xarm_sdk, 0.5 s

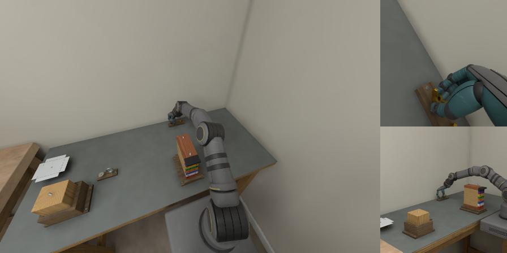R 692 21 24, 0 0 -100, 94 35 0, 12, tips 12 26 104, 20 52 105, 5 51 105. Base. Camera 18 131 631, 68 -24 -69, -34 -94 0
arm.set_servo_cartesian([692.3, 21.2, 23.5, 180.0, 0.0, 110.6])
arm.set_gripper_position(131)
arm.move_thumb(12.5, 26.4, 104.4)
arm.move_index(19.9, 51.7, 105.3)
arm.move_middle(5.2, 51.1, 105.0)
base.move(0.0, 0.0, 0.0)

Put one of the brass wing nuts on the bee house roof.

arm.set_servo_cartesian([692.5, 21.5, 23.8, 180.0, 0.0, 110.6])
arm.set_gripper_position(0)
arm.move_thumb(13.6, 36.4, 101.1)
arm.move_index(18.9, 45.2, 103.4)
arm.move_middle(5.2, 47.6, 103.2)
